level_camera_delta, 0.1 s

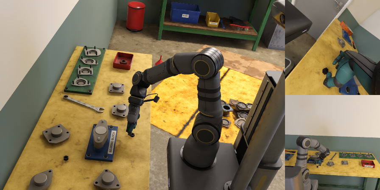R 44 812 869, -1 100 -3, -29 -3 -96, 17, tips 14 19 91, 14 60 91, 5 37 62. Base. Camera 836, 6 58 81, 99 -11 0

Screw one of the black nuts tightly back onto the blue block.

R501504501500500500501t500500500i500500500m500500500 B500500500
